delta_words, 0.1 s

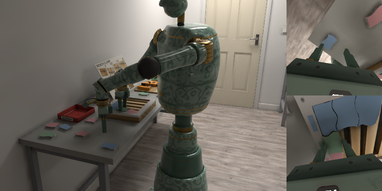R -138 646 1608, -1 100 1, 36 0 93, 51. L -201 601 1241, 1 100 0, -15 0 99, 65. Base. Camera 708, 0 33 94, 100 1 0

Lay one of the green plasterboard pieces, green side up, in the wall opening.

R up 1 near 1 open 30 L right 0 close 2 B500500500
